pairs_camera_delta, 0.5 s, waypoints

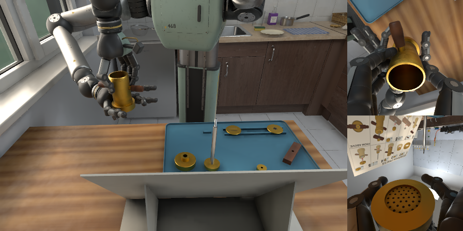R -122 -23 655, 76 34 -55, 65 -44 63, 61, tips 0 -41 145, 23 103 129, 0 37 146, -23 103 129. L -156 -93 639, 3 83 56, -56 48 -68, 49, tips 0 35 144, 23 -23 146, 0 -32 146, -23 -23 147. Base. Camera 505, -3 -84 -55

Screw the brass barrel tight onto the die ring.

R: position x=+0 y=+0 z=+0 rotation rx=+0.6 ry=-0.2 rz=+0.4 grip=-16 thumb thumb_x=+0 thumb_y=+9 thumb_z=+0 index index_x=+0 index_y=+0 index_z=+0 middle middle_x=+0 middle_y=-9 middle_z=+0 ring ring_x=+0 ring_y=+0 ring_z=+0 | L: position x=+0 y=-2 z=-1 grip=-14 thumb thumb_x=+0 thumb_y=-29 thumb_z=-9 index index_x=+0 index_y=+15 index_z=-5 middle middle_x=+0 middle_y=+18 middle_z=-4 ring ring_x=+0 ring_y=+16 ring_z=-5 | base forward=+0 left=+0 turn_left=+0.0
